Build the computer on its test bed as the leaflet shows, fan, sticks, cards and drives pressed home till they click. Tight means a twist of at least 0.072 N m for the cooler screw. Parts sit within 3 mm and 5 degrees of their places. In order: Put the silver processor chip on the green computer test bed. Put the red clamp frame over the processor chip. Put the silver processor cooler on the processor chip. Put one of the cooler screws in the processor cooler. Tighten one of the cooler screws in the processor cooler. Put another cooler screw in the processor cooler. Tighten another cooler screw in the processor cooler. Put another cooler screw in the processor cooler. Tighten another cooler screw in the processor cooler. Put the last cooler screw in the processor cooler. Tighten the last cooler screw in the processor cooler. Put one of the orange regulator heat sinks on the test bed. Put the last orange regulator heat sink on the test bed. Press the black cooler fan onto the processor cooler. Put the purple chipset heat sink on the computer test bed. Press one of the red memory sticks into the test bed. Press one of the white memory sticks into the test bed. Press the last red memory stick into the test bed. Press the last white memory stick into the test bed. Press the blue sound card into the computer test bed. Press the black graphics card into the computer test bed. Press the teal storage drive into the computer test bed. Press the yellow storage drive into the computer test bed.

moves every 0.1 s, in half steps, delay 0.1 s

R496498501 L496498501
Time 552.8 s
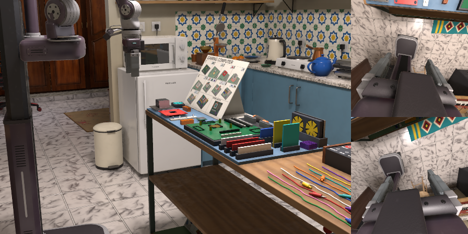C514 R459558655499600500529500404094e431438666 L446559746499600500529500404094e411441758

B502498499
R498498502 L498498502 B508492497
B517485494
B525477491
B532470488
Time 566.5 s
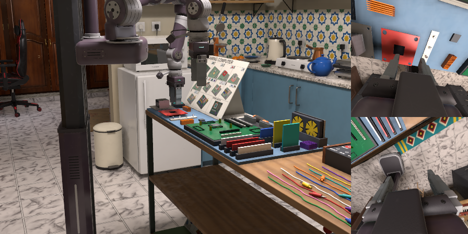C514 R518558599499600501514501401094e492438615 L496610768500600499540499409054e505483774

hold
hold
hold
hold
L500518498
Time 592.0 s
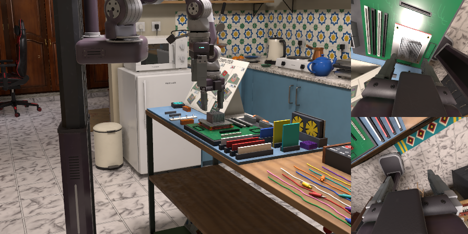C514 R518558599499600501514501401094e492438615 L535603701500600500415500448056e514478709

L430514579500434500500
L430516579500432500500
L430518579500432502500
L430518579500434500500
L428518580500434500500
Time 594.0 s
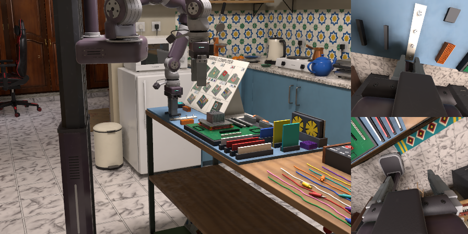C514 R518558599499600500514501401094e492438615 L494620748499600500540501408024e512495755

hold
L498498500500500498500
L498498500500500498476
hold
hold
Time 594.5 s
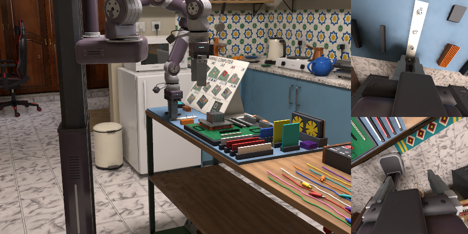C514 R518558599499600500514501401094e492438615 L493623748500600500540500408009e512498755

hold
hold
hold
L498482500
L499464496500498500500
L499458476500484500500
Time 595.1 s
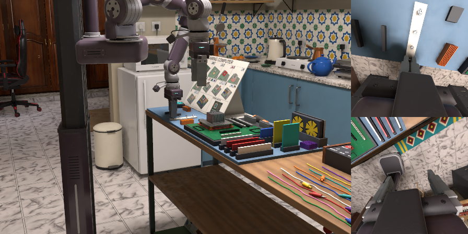C514 R518558599499600500514501401094e492438615 L494621748500600500540500408008e512497755

L502460449498468500500
L507468423498452500500
L512478408498440500500
L517484401498434500500
L521486404498432498500
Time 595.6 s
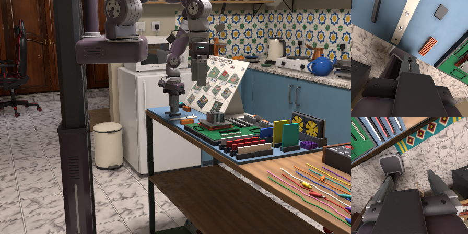C514 R518558599499600500514500401094e492438615 L496612731500600501572501431008e515488734

L528488409498432498500
L533488412496432501500
L540488416496432501500
L547488421498432498500
L552488426498434498500
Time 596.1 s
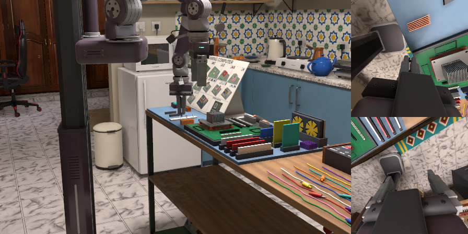C514 R518558599499600500514501401094e492438615 L505609707500600501599500487008e511482707

L559486429498432500500
L564486434498432500500
L569488437500434500500
L574492440500434498500
L575500446500436498500
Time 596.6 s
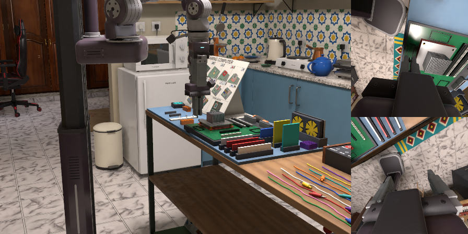C514 R518558599499600500514501401094e492438615 L522607688499600501588500548008e509480697

L556516462498454498500
L534526479498472498500
L515518493500486498500
hold
L496500503
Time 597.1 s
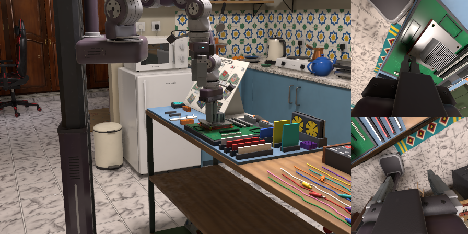C514 R518558599499600501514501401094e492438615 L533611681500600500569500572008e510488694

hold
hold
hold
L499500504
L497502507
L497504507
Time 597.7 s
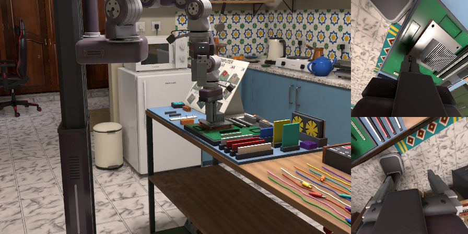C514 R518558599499600501514501401094e492438615 L533611681500600500569500572008e510488694

L496504503
L498504500
L498504500
L498506502
L498508502
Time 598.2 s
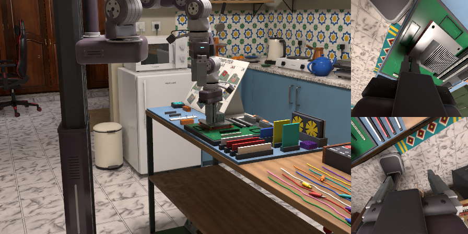C514 R518558599499600501514501401094e492438615 L533613681500600500569500572008e510490694

L498508502
L498506500
L498504500
hold
L498498502
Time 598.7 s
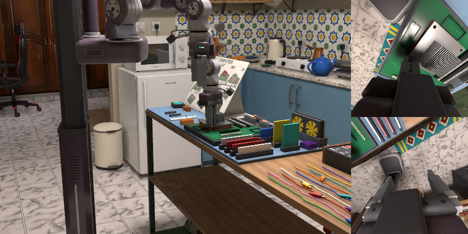C514 R518558599499600501514501401094e492438615 L533615681500600500569500572008e511492694

hold
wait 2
L498502502
L496504503498508500500
L496504503500548500500
L496500503500590500500
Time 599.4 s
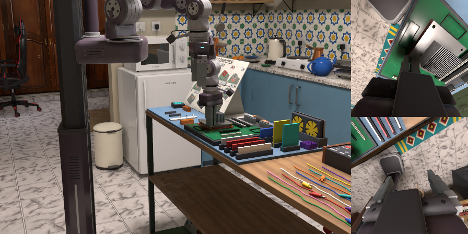C514 R518558599499600501514501401094e492438615 L533616682500600500574500567008e511492694

L496500503500610500500
L498500502500612500500
L498500502500614500500
L498500502502614500500
L498500502502614500500
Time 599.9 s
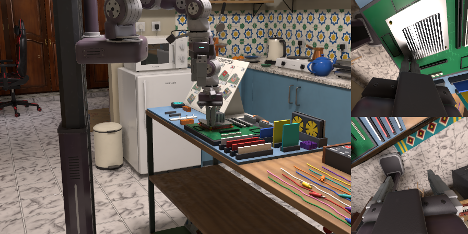C514 R518558599499600501514501401094e492438615 L533616682500600500596500473008e511493695

L498500502500614500500
L498500502500616500500
L498500502500616500500
L498498502500614500500
Re498500500 L498498502500612498500e505498497
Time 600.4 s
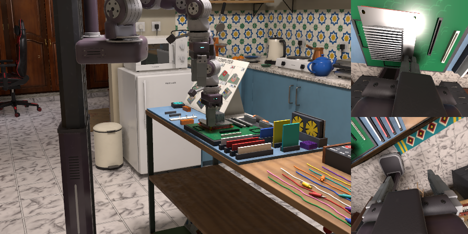C514 R518558599499600501514501401094e492438615 L533616682500600500522500403008e511493695

L500498502500614498500
L500498502502614500500
L500498502502614500500
L500498500500614498500
L498498500500614498500
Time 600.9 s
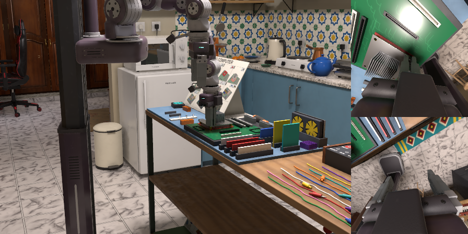C514 R518558599499600501514501401094e492438615 L533616682499600500426500433008e511493694

L498498500500616498500
L498498500502614500500
L498498500502612498500
L498498500500614498500
L498498500500614500500
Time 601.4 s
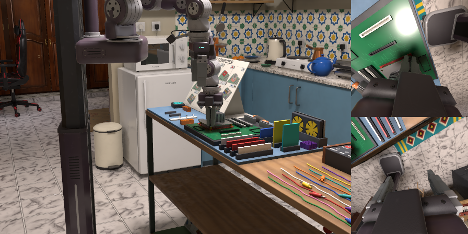C514 R518558599499600501514501401094e492438615 L533616682500600500405500533008e511493694

L498498500500614500500
L498498500500610500500
L498498500500588500500
L498498500500562500510
L496498501500532500505
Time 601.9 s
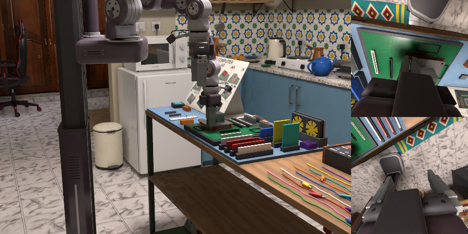C514 R518558599499600501514501401094e492438615 L533616682500600500470500595008e511493694

L496498501500510500500
hold
hold
hold
L498498502500452500500
L498498500500406498500
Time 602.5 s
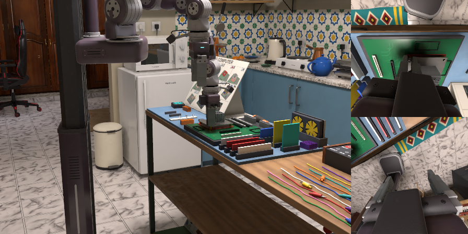C514 R518558599499600501514501401094e492438615 L533616682500600500475500597013e511493694

L498498500500386498500
L498498502498386500500
L498498502498386500500
L496500503500386500500
L496500501500388500500
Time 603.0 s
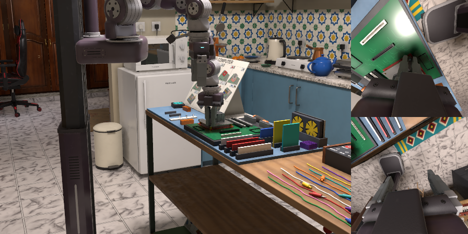C514 R518558599499600501514501401094e492438615 L533616682500600500403500526013e511493694

L498498500500388500500
L498498500498386500500
L498498502498384500500
L498498502500384500500
Re500500500 L498498502500386500500e505498497
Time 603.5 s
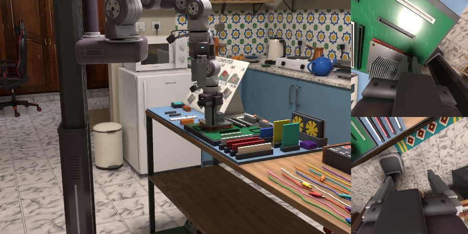C514 R518558599499600501514501401094e492438615 L533616682500600500430500428013e510493694

L498498500500388500500
L498498500500386500500
L498498502498386500500
L496498503498386498500
L496498503500386498500
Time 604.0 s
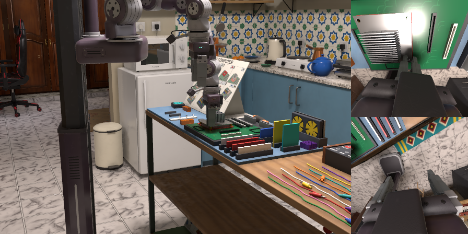C514 R518558599499600501514501401094e492438615 L533616682499600500529500404013e511493694

L498498500500386500500
L498498500498386500500
L498500500498388500500
L498498502500386500500
L498498502500386500500
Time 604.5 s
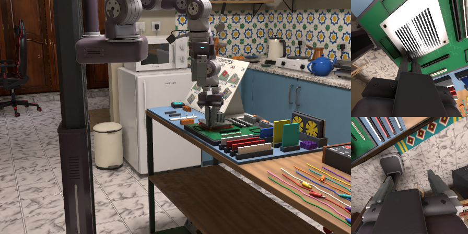C514 R518558599499600501514501401094e492438615 L533616682499600500598501479013e511493694

L498498500500386500500
L498498500500390500500
L498498502500412498500
L499498504500438498487
L499498504500468500500
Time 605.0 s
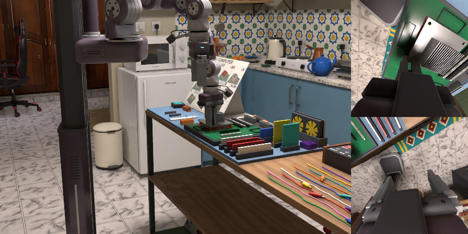C514 R518558599499600501514501401094e492438615 L533616682500600500575500566013e511493694

L498498502
hold
hold
hold
L498498502500508500500
